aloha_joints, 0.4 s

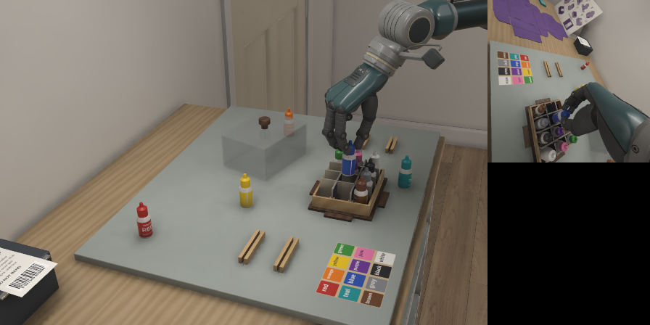R joints 74 82 -75 129 86 -54 2, 424 -195 130, 1 0 -100, 70 71 0, 11, tips 15 33 124, 24 59 125, 6 60 125, -10 42 58, -22 41 52. Torso joints 634. Base. Camera 222 691 596, 37 -79 -48, -92 -40 -5
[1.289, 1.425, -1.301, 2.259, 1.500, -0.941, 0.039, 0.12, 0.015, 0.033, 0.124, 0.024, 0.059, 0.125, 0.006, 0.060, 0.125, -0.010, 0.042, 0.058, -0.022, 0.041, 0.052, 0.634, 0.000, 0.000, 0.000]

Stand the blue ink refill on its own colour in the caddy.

[1.272, 1.416, -1.310, 2.235, 1.521, -0.929, 0.022, 0.00, 0.015, 0.038, 0.123, 0.023, 0.056, 0.125, 0.006, 0.057, 0.123, -0.010, 0.042, 0.057, -0.021, 0.041, 0.053, 0.634, 0.000, 0.000, 0.000]
